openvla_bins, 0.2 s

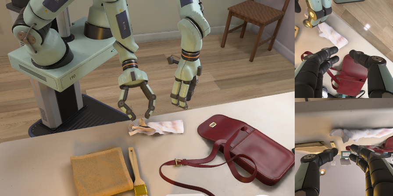R -27 59 1031, 21 95 -22, 97 -18 13, 33, tips 0 -29 176, 15 27 178, -15 27 178. L 139 6 1023, -2 81 59, 55 -49 68, 30, tips 0 27 177, 15 -26 178, -15 -25 178. Camera 790, 4 -76 -64

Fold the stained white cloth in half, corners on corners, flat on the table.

127 127 122 164 119 137 55 128 128 128 128 128 128 128 128 128 128 128 128 128 128 128 50 128 128 128 128 128 128 128 128 128
